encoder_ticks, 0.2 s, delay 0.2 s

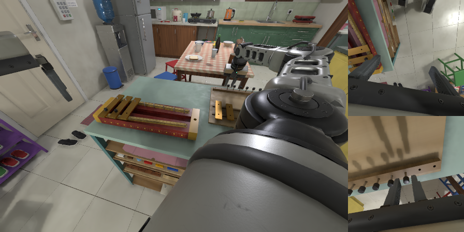R joints 85 98 -96 54 91 -67 24, 242 -783 65, 11 -24 -96, 92 40 0, 25. L joints 117 8 -92 77 -64 97 -109, 428 -21 274, 0 0 -100, 0 100 0, 110. Torso joints 383. Base. Head -51 44. Camera 92 -63 429, 45 -55 -70, -77 -63 0
3013,3161,957,2665,3081,1281,2322,25,3375,2136,997,2928,1314,3151,805,110,383,0,0,2048,1471,2553

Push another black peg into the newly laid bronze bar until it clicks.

3012,3159,955,2661,3085,1283,2318,0,3376,2136,998,2927,1315,3151,805,110,383,0,0,2048,1471,2553
